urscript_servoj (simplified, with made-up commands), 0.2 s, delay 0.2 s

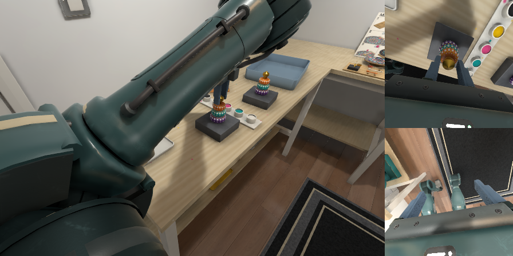R joints 90 42 -81 129 -84 97 -93, 329 -125 120, 0 0 -100, 0 -100 0, 110. L joints 118 -8 127 72 51 72 -127, 533 404 133, -1 0 -100, 98 19 0, 36. Torso joints 311. Base. Head 47 39. Camera 87 63 450, 53 57 -63, 73 -68 0
right: servoj([1.5726, 0.7312, -1.4149, 2.2439, -1.4709, 1.6920, -1.6223])
right: rq_move(0)
left: servoj([2.0611, -0.1442, 2.2186, 1.2502, 0.8921, 1.2605, -2.2145])
left: rq_move(170)
set_torso([0.311])
set_base([0.000, 0.000, 0.0000])
set_head([0.8234, 0.6816])

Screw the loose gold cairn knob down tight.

left: servoj([1.9880, -0.1953, 2.0803, 1.2545, 1.0307, 1.3329, -1.3627])
set_base([0.000, 0.000, 0.0002])
set_head([0.8213, 0.6810])
